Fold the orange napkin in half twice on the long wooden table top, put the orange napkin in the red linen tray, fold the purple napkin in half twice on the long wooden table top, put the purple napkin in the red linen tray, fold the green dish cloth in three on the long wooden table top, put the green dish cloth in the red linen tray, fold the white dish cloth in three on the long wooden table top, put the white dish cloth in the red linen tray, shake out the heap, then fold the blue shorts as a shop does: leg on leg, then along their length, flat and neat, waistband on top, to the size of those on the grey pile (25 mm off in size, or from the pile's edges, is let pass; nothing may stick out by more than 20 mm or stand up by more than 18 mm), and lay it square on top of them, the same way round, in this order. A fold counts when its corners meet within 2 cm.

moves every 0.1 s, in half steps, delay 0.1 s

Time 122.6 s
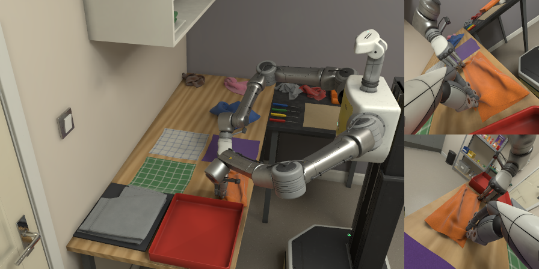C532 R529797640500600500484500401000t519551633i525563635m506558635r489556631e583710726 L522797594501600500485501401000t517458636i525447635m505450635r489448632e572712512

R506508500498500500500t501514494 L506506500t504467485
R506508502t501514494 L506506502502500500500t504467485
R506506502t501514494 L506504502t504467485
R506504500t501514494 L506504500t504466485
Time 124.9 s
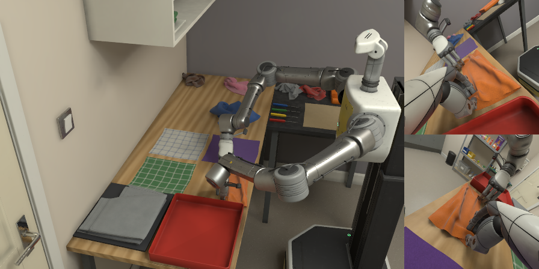C532 R530799641500600498484499401007t518544630i524565634m506570634r489568631e584711727 L522799590501600502485502401005t519451627i524430633m506429633r489425631e573714510

Rt497485504i501508501m500502501r500505500 L502498500t497509504i500498501m500501501r500505500
R502500502i501510502m500503502 Lt497509504r500504500
Ri501511502m500503502 Lt498507503i500497501
Rt499493502i501507502m500503502 Lt497515503i501495502m500494502r500495500
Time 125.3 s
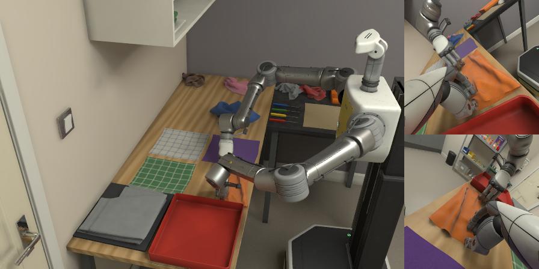C532 R530799641500600499484499401022t516533633i525571635m506571635r489572631e584711727 L522799590501600501485502401016t517461632i524429634m506430634r489430631e574714510

Rt499494501i501506501m500503501 Lt497516502i501492502m500490501r500491500
Rt499494501 Li501491502m500489501
Rt499494501 Lt498509501i501492501m500492501
Rt499497501i500503501 Lt499507500m500495500
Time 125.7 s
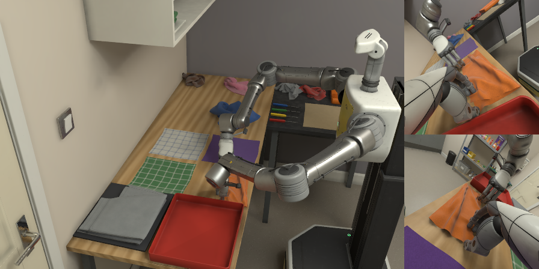C532 R530798641500600499484499401030t515528634i525575635m506573635r489573631e584711727 L522798590501600502485502401037t515474634i525423636m506419635r489422631e573713510

Rt500499500i500502501
R502498500t500500501i500501501 L502498500t499507500m500499500
R502490500t500501500i500500501 L502490500i500497500m500501500
R502480500 L502476500i500498500m500504500
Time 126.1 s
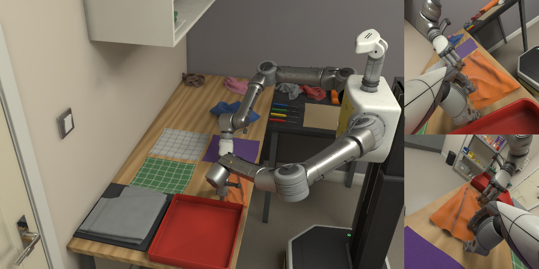C532 R530798641500600499484499401031t515527635i525576637m506574636r489573631e584710727 L522798590501600501485502401045t514479634i525418636m507418635r489421631e574713510

R504464500i500498499m500499499 L502462500t500501500i500502499m500504500
R504454500i500497499 L502452502i500504499e496476502
R504448500t500501500 L498448504t500498500e494470504
R502448498 L490446510t501497500
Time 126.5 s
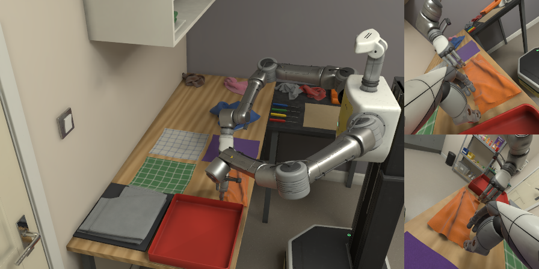C532 R530789641500600499484499401028t515529635i525573636m506573635r489573631e584705729 L522789590500600501485501401043t514480634i525421635m507421635r489421631e574707509

R502452496e498474500 L486452512
R502454494e498474496 L484458514t500498500
R504466494e498486496 L488468512
R502478496e498496496 L492478510t500499500
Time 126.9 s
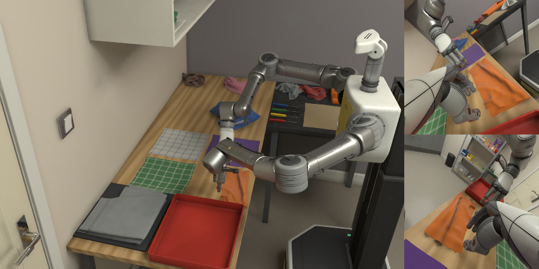C532 R530780640500600499484499401027t515529635i525572636m506573635r489573631e584699729 L518781593501600501485501401040t514477634i525421635m507422635r489421631e572704511

Re498502496
R502496500
hold
hold
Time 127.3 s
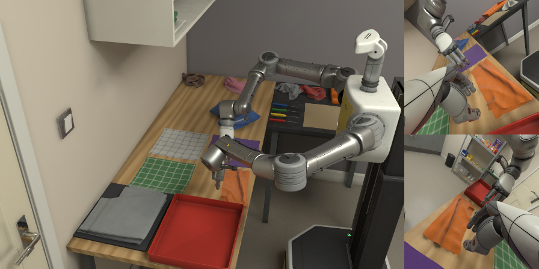C532 R530779639500600499484499401027t515529635i525572636m506573635r489573631e584699729 L518779593501600501485501401039t514477634i525421635m507422635r489421631e572703511

hold
R500502504500500502500t500502500i500497500r500499500 L504500500m500501500r500501500
R496506508t501505500i500494500m500496501r500496500 L504502500498500500500t501496500i499503500m500505500r500504500
R492512512502500504500t501506500i500493500r500495500 L506506500496500500500i499504500r500505500
R490518514504500504500t501506500i500493500m500495500r500495500 L508510502494500502500t501496500m500505500r500505500
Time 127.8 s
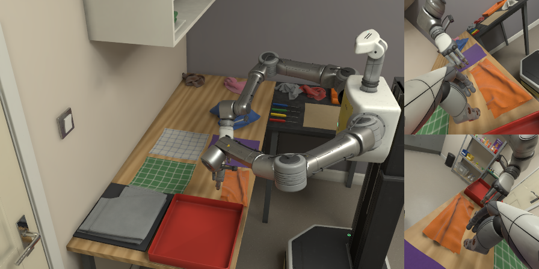C532 R529781641498600499484499401019t516534635i525567636m506570636r489569631e584699729 L518780593501600500485500401033t515474634i525424635m506425635r489425631e572703512

R490522514506500504500t501505500i500493500m500494500r500495500 L510514500494500502500t501496500i500504500m500505500r500505500
R490524514506500506500t501505500i500493500m500494500r500495500 L510514500494500502500m500505500r500505500
R490524512506498506500t501505500i500493500m500494500r500495500 L510514498494500500500t501496500i500503500m500505500r500505500
R492526510506500506500t501505499i500494499m500494499r500495500 L510514500494500500500t501496500i500504500m500505500r500505500
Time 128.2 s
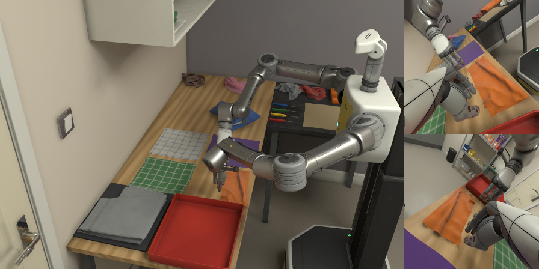C532 R526786644495600504485503401005t517540635i525559636m506563636r489563631e584702728 L520784592500600496485496401024t515470634i525428635m506431635r489431631e572704512

R494526508506500506500t501505500m500494500r500495500e494508488 L510514500494500502500m500505500r500505500
R498526506504500506500t501504500m500495500r500495500e494506488 L510514500492500502500t501496500i500504500m500505500r500505500
R500526504504500506500t500502500m500498500r500495500e494512488 L510514498492500502500t501496500i500504500m500505500r500505500
R502528502t500505498i499496499m500499499r500497500 L510514498494500502500i500504500m500505500r500505500
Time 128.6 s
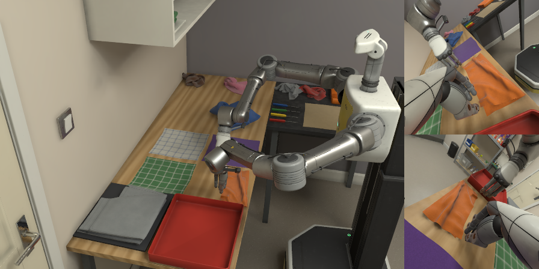C532 R525792645492599507484506401000t517544635i526556636m506557636r489557632e583703727 L521787592499600491485491402014t516465634i525433635m506438636r489437631e571703513

R502528502502500502500t501510497i498494498m500497499 L508514500494500500500t501496500i500504500m500505500r500505500
R502524502t501514495i498491497m500496498 L508512500494500500500t501496500i500504500m500505499r500505500
R502518500t500505498i499496498m500499499 L506508500i500504500m500504499r500504500
R504512500t500504498i499494498r500496500 L506504500t501496500i500504500m500503500r500503500
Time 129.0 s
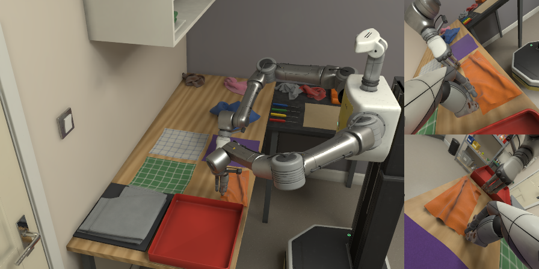C532 R524798645491599508484507401000t518546634i526555636m506555634r489555631e582706725 L522790591499599487485487402004t517461634i525438635m506444635r489443631e571704513

R504506500t501510496i498491497m500498499 L506502500498500500500i500504500
Rt501513495i497490497m500497499 Lt501496500i500504500
Rt501513495 Lt501496500i500504500
Rt501513495 Li500504500
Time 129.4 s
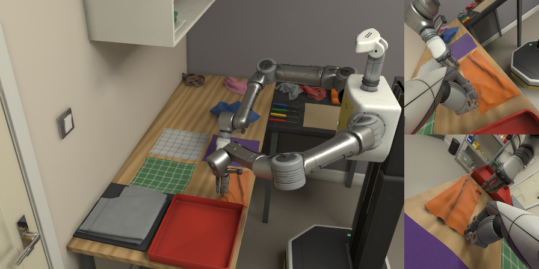C532 R524798645491599508484507401000t518545634i525553635m507554634r489552631e582707725 L523791591499599486485486402000t517457634i525442635m506445635r489445631e571704513

Rt501514495 Lt500499500i500501500m500501500
Rt501514495 Lt500494498i499504498m500502499
R506502502t501514495 Lt501488496i499506497m500504498
R508502502t501514495 Lt501487495i499507497
R512502500t501514495 Lt500497499i500502500m500501500
